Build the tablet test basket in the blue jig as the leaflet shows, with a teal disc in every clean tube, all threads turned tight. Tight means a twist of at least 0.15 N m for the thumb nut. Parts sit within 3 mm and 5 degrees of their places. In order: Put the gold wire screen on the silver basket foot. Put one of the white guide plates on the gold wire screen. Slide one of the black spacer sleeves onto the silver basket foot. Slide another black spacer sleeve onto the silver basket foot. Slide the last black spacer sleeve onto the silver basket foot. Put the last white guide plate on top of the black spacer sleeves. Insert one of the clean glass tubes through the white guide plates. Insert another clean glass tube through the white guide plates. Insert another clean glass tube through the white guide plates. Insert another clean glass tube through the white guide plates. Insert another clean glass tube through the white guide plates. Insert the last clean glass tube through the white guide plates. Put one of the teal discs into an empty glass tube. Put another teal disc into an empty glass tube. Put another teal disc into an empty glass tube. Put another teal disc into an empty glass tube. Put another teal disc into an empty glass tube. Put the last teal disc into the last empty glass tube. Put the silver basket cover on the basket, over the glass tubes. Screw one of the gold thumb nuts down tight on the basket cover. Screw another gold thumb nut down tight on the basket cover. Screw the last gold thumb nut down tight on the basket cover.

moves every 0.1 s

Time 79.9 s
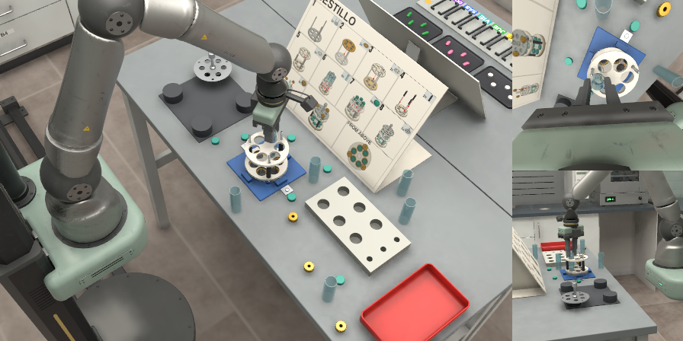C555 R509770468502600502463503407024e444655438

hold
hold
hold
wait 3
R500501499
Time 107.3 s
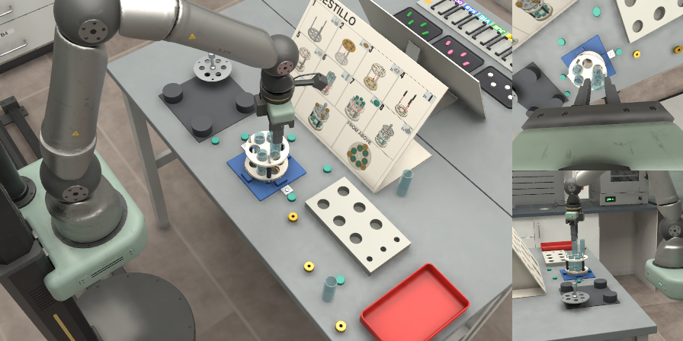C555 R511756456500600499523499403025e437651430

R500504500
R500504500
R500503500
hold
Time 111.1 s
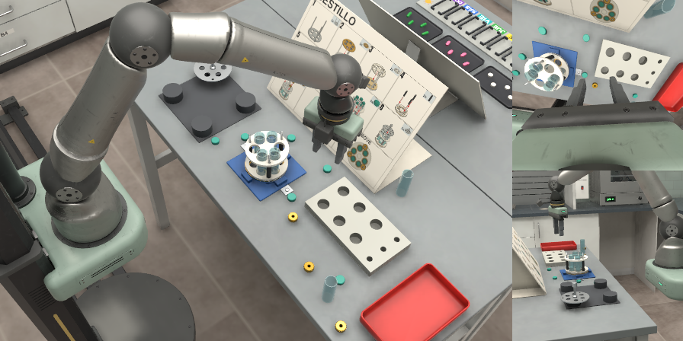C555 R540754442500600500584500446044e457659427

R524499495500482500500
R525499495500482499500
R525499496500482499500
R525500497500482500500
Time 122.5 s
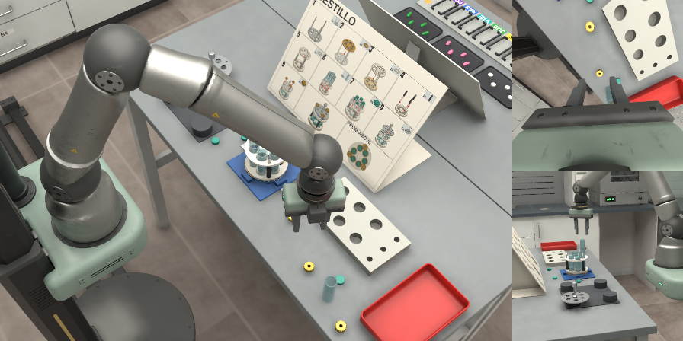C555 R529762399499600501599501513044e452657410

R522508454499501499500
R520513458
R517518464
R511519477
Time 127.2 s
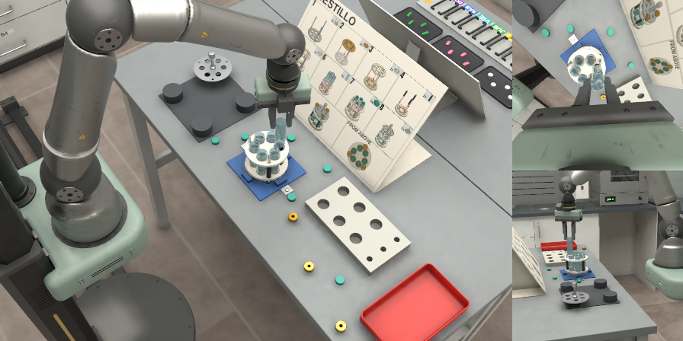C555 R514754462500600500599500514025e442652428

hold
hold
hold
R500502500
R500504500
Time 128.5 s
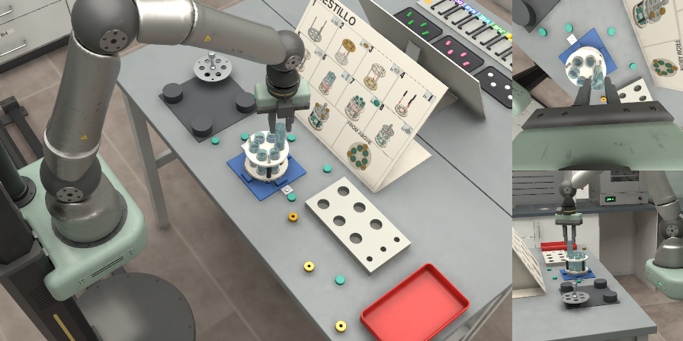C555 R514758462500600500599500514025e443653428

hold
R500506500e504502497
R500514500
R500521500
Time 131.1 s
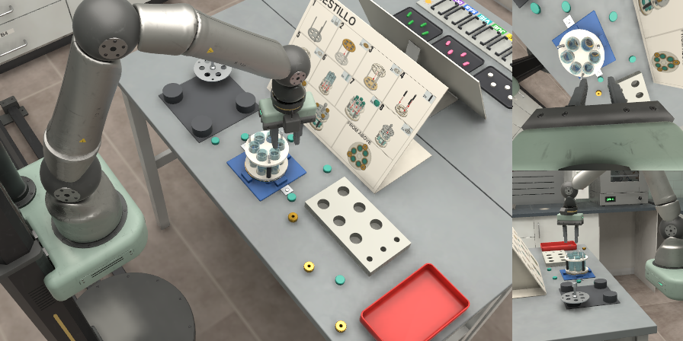C555 R517760452500600500597500525038e445653425

R511528467500490500500
R509537473499492500500
R507541480499494500500
R504542488500496500500
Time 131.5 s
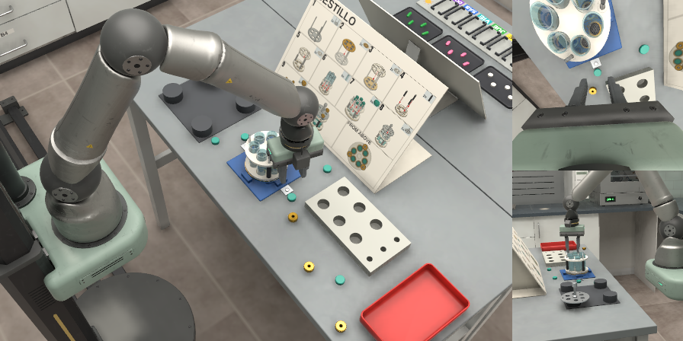C555 R521777441499600500593501536038e454658421

R502539493
R501529497500499499500
R500518499
R500508500
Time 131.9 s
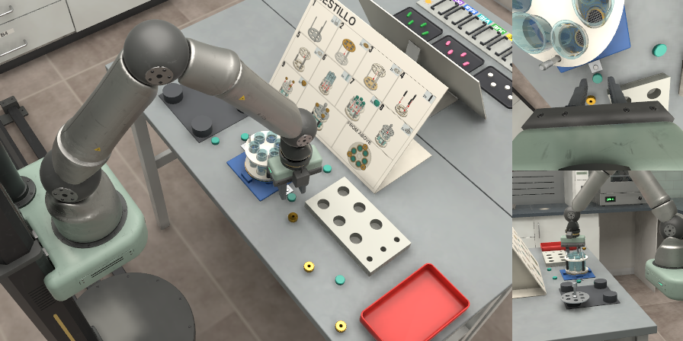C555 R521788440500600500593500538038e462663421

R500503500
R500500500
hold
hold
R500503500
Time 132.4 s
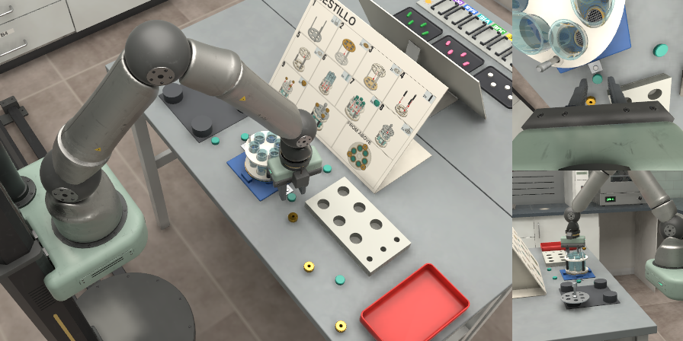C555 R521788440500600500593500537038e463663421

R500507500
R500508500
R499507500
hold
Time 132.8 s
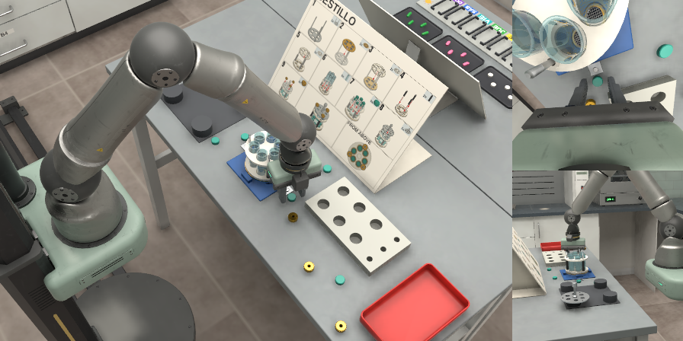C555 R521791440500600500593500537038e465664421

R500501500
R501500500500500500477
hold
R500500500
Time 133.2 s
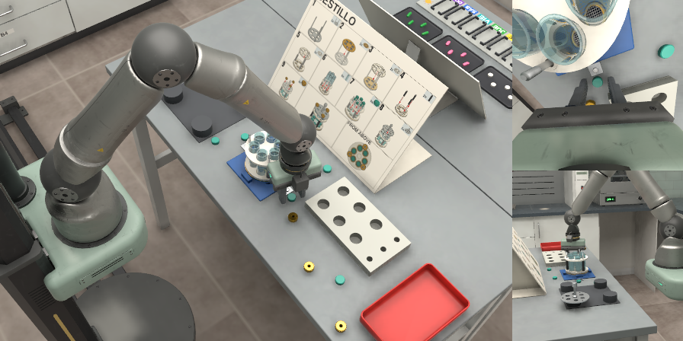C555 R521792440500600500593500537038e465665421

hold
hold
hold
hold
hold
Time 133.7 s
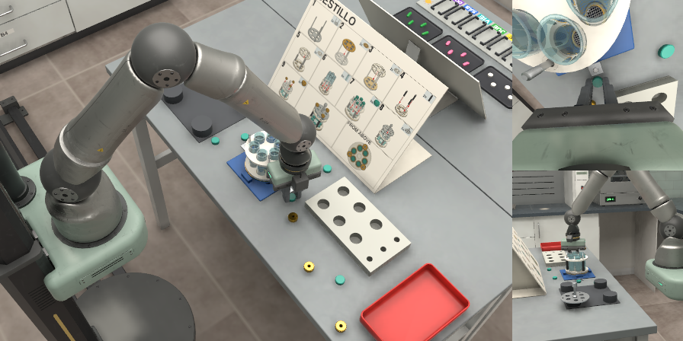C555 R521792440500600500593500537018e465664421

R500493500
R500484500
R499472501
R497462502
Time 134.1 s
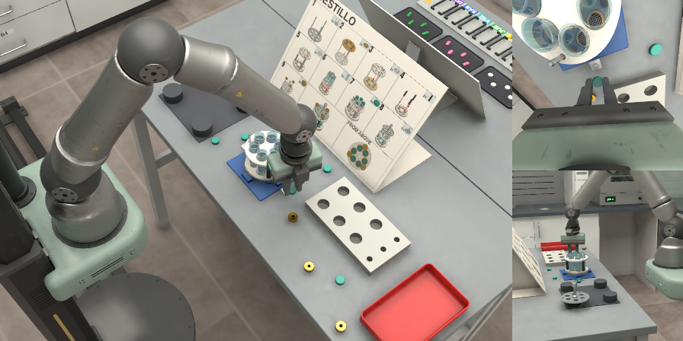C555 R521782440501600500593500537018e460661421

R494456505
R491455508500501501500
R485458512500502501500
R480462517500502500500
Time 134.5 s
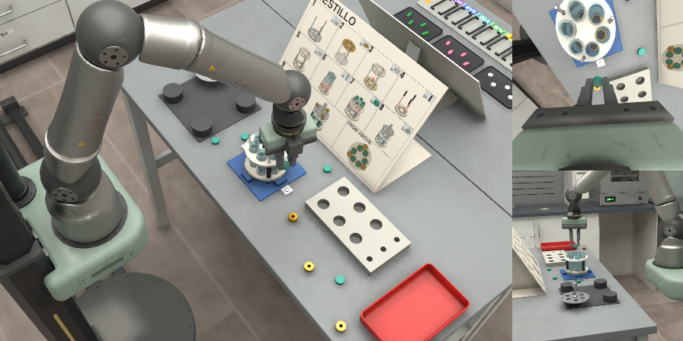C555 R515763444500600500593500536018e446654421

R474470523500503500500
R472482525500503501500
R477505520500503501500
R485525513
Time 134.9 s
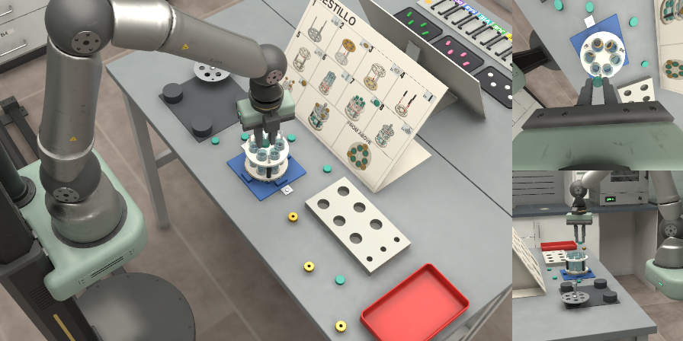C555 R505760453500600500595500531018e436650424

R493526507
R497517502
R500509500
hold
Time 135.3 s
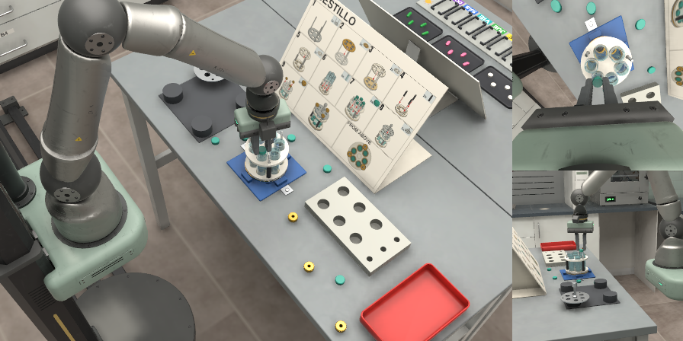C555 R504767455500600500595500531018e439652425

R500500500
hold
hold
hold
R501502500
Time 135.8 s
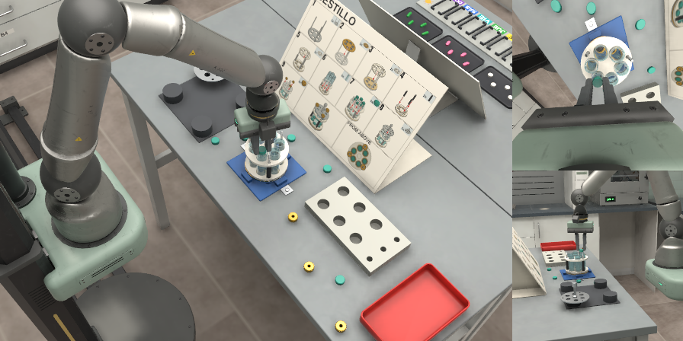C555 R503767455500600500595500531018e439652425

R501504500
R500504500
R500504500
hold
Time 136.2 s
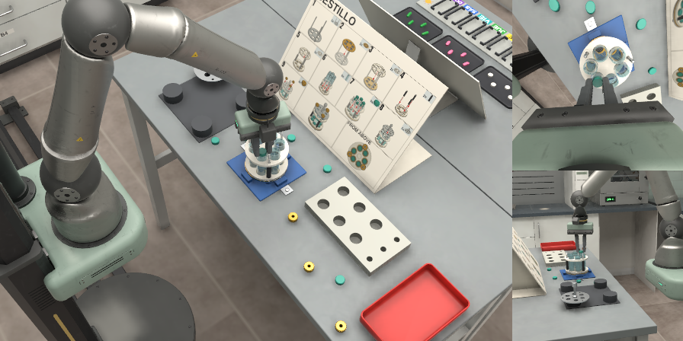C555 R504769455500600500595500531018e441652425

R500501500500500500510
R499500499500500500503
hold
R500500500
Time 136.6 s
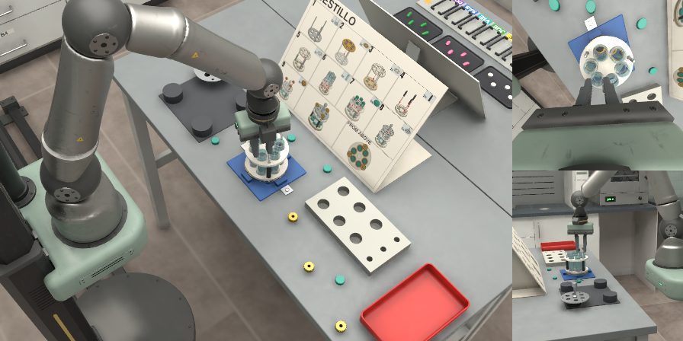C555 R504769454500600500595500531021e441652425

hold
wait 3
R500491501500501500500
R499481503500502500500
R495475514500506500500
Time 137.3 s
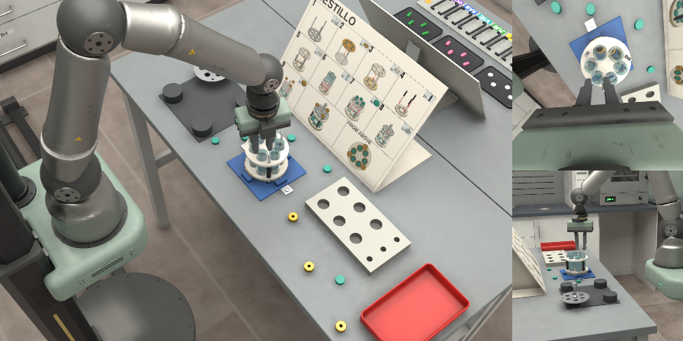C555 R503765455500600500595500530021e438651425

R491476526500511500517
R488487535500515500500
R486499540500517500500
R486510541500518500500
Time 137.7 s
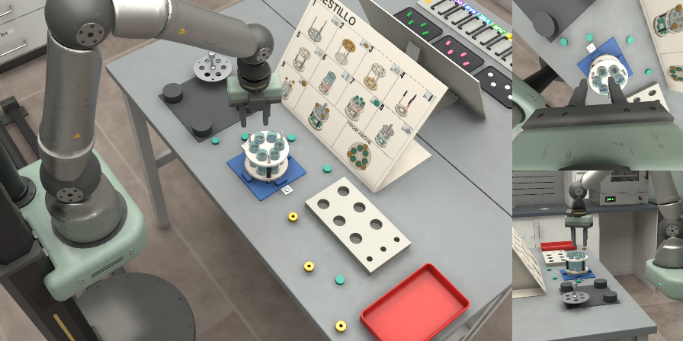C555 R498759469500600500600500509038e435650428

R486517539500517500500
R489531530500513500500
R493544521501509500500
R496548512501505500500
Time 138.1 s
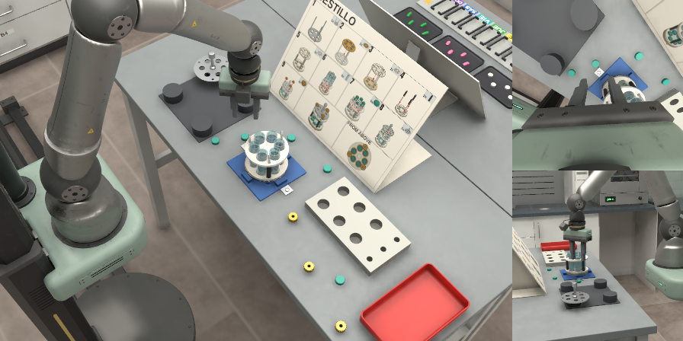C555 R493772483500600500599500488038e444654436

R498546505500502500500
R499535502500501500500
R500522501
R500510500
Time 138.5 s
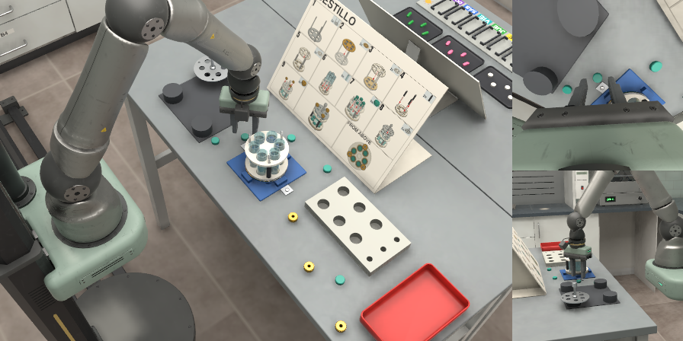C555 R493788485500600499599500486038e453660442

hold
hold
R500500500
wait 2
R500503500
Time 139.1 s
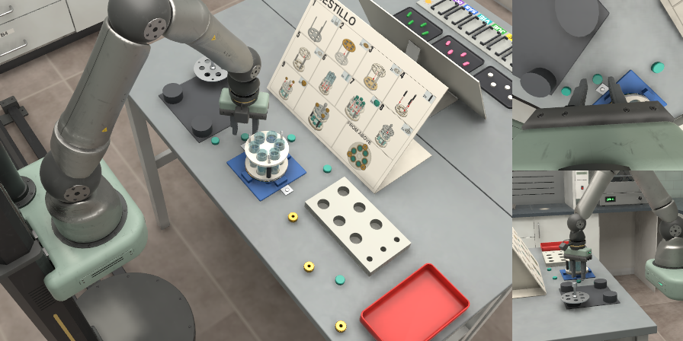C555 R493788485500600500599500486038e453660442

R500507499
R499508499
R500507500
R500504500
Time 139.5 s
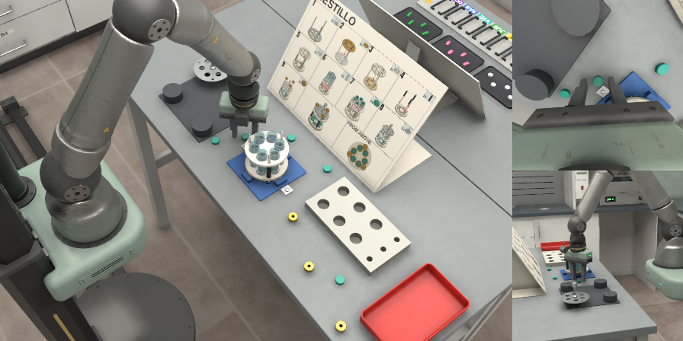C555 R493791484500600500599500486038e455662443

hold
hold
R500500500500500500476
hold
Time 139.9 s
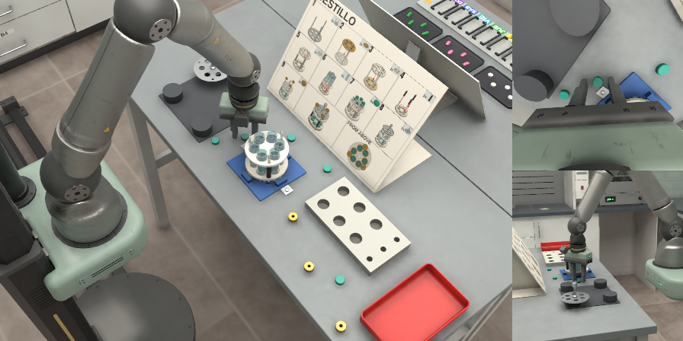C555 R493792484500600500599500486024e455662443

hold
hold
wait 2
R500492500
R500483500
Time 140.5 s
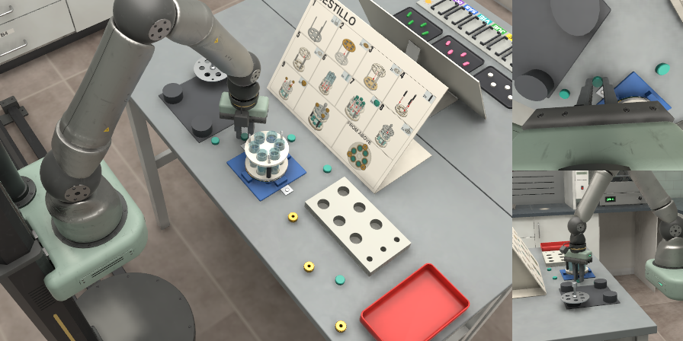C555 R493791484500600500599500486018e454661443

R501471499
R502462498
R504456494
R506455490
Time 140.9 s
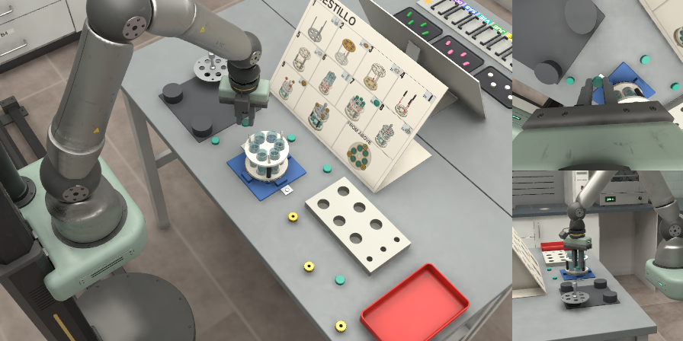C555 R494775483500600500599500486018e445655437

R510457484
R514461478500499500500
R518469471
R521478465
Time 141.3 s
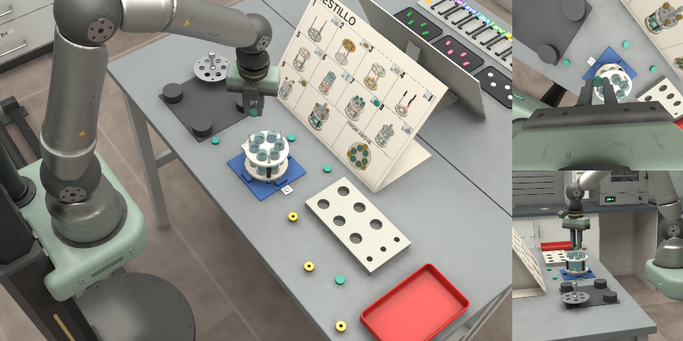C555 R500757473500600500599500487018e436651430

R523490462
R523502461500499500500
R518518470
R512529481
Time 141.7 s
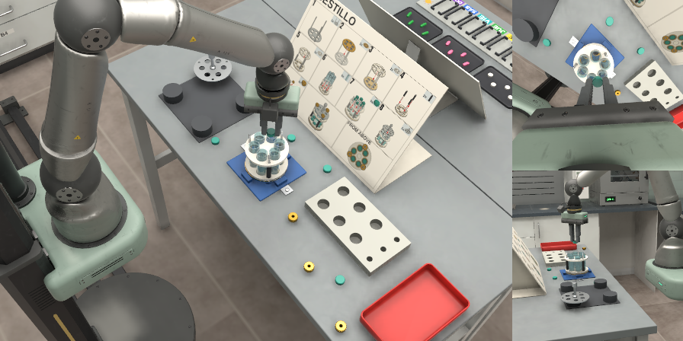C555 R509758458500600501599500488018e439652426

R506527491
R502519496
R500509499
hold
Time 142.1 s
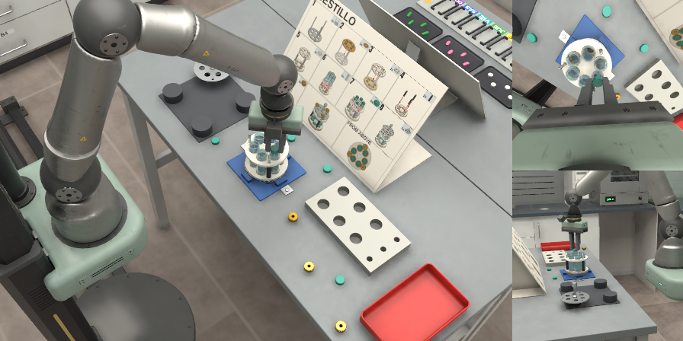C555 R511767455500600500599500488018e444653427

hold
hold
hold
R500502501
